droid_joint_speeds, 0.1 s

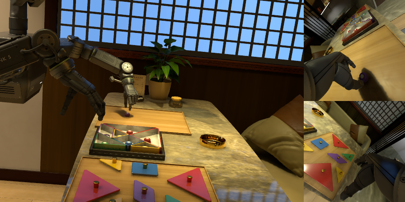R joints -65 72 92 125 88 -80 17, 365 -440 263, 0 0 -100, 100 0 0, 81, tips 13 -10 103, 18 89 104, 3 90 105, -11 90 102, -24 88 86. L joints 97 78 -119 76 138 -60 -87, 464 458 56, 1 -1 -100, -43 90 -1, 25, tips 13 -13 104, 13 -66 105, 5 -36 62, -8 -33 55, -18 -32 50. Torso joints 627. Base. Camera 504 -1380 539, 4 97 -23, 99 -2 10

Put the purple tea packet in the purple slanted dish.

[0.00, 0.00, 0.00, 0.00, 0.00, 0.00, 0.00, 0.00, 0.000, 0.000, 0.000, 0.000, 0.000, 0.000, 0.000, 0.000, 0.000, 0.000, 0.000, 0.000, 0.000, 0.000, 0.000, -0.05, -0.03, -0.01, -0.05, 0.06, 0.03, -0.07, 0.69, 0.000, 0.000, 0.000, 0.000, 0.000, 0.000, 0.000, 0.000, 0.000, 0.000, 0.000, 0.000, 0.000, 0.000, 0.000, 0.001, 0.000, 0.000, 0.00]
